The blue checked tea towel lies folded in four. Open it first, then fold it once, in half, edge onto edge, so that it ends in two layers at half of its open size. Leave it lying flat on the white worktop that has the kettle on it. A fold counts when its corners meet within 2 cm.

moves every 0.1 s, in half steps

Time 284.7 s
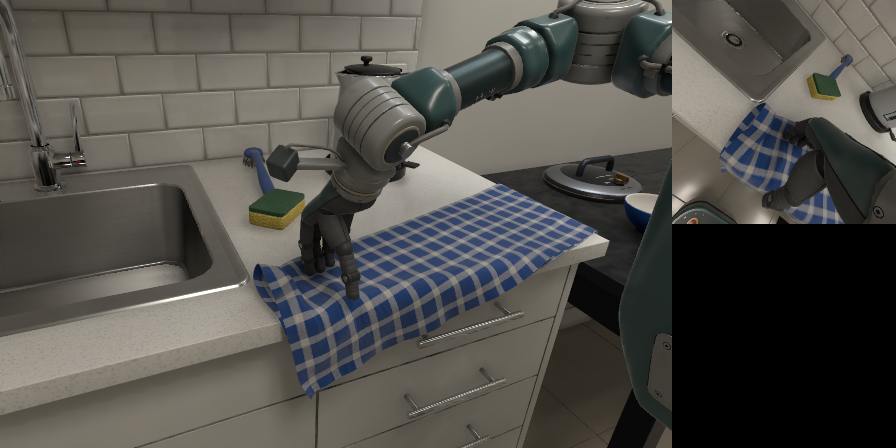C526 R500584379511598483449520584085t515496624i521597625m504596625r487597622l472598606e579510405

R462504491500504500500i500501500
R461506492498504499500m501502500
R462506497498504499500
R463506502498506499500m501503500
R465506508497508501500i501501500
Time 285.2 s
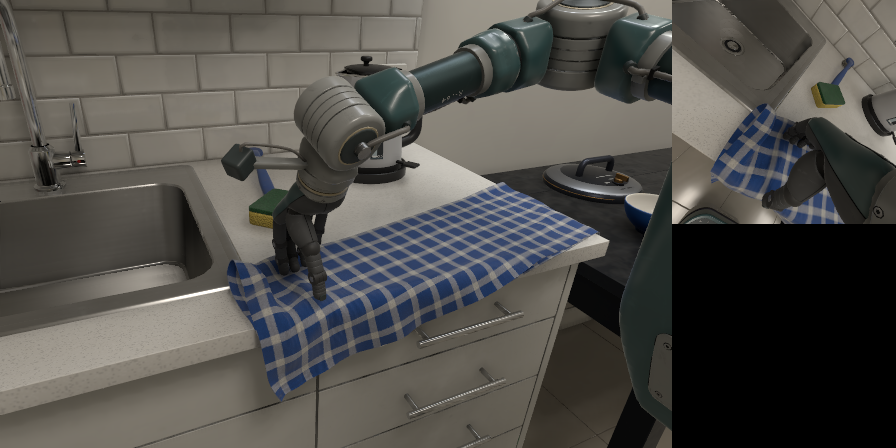C526 R491584379510598483454520586085t515496624i520597626m504596625r487597622l472598606e571512401

R467506513497510501500
R469508518498510499500
R473508523498510499500
R474508525498510499500
R474510525498510499500i501502499m501504501
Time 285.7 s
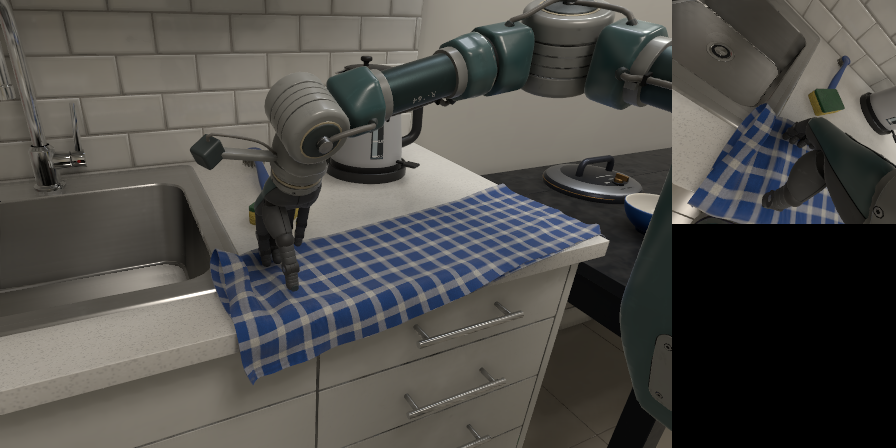C526 R484584385508598482461520590085t515496624i521596626m504596625r487597622l472598606e567513398

R475510524498510499500
R479510521498510499500i501503499
R487508514m500506501
R495508506
Ri500502500m500507501
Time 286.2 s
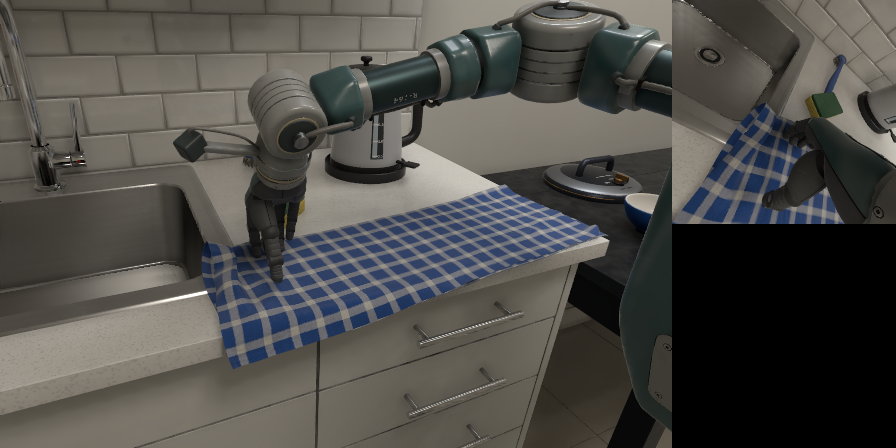C526 R480584389507598482466519592085t515496624i522598625m504595625r487597622l472598606e564515396

Rm500508500
Ri499501500
Rm500509500
Ri499500500
hold
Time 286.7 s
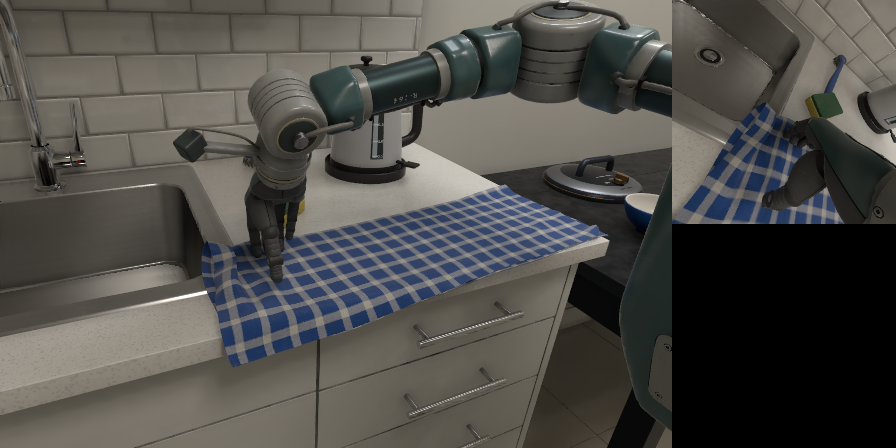C526 R480584389507598482466519592086t515496624i521599625m504596625r487597622l472598606e564515396

Ri500499500
Rm500508500
hold
hold
Ri500499501
hold
hold
Ri500499500m500508501
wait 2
Rm501507500
hold
R500508500
